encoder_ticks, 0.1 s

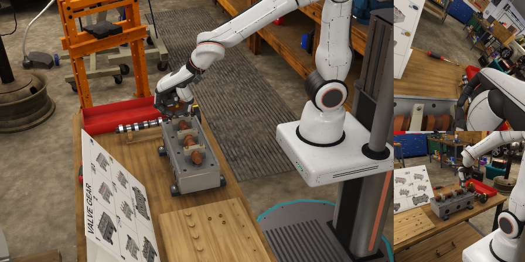R joints 7 -6 125 -37 35 34, 560 -99 152, -2 -1 -100, 87 -50 -1, 0, tips 24 54 154, 26 79 156, 9 64 90, -14 61 80, -31 59 72. Torso joints 472. Base. Camera 758 1172 958, -17 -81 -56, -97 24 -5
2133,1981,3467,1630,2444,2429,0,24,54,154,26,79,156,9,64,90,-14,61,80,-31,59,72,472,0,0,2048

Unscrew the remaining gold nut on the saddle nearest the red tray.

2173,1974,3477,1814,2379,2178,0,26,64,149,28,69,151,9,64,90,-14,61,80,-31,59,72,472,0,0,2048
